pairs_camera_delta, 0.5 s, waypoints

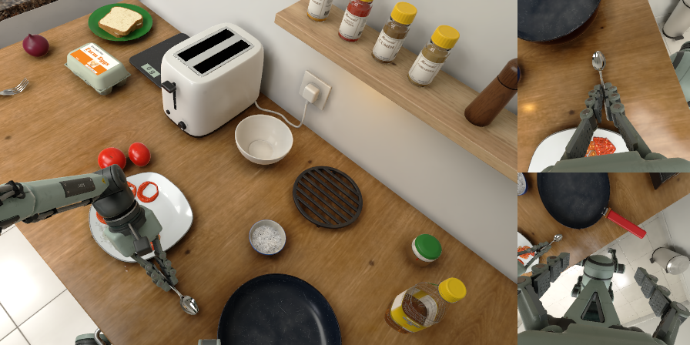R -61 292 424, -13 55 82, 4 83 -55, 116. L -188 217 743, 32 81 49, -67 56 -49, 6. Camera 786, 13 -55 -82

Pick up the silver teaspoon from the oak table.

R: position x=+0 y=+0 z=+0 | L: position x=+54 y=-69 z=-27 rotation rx=-1.5 ry=-18.6 rz=+4.1 grip=-6
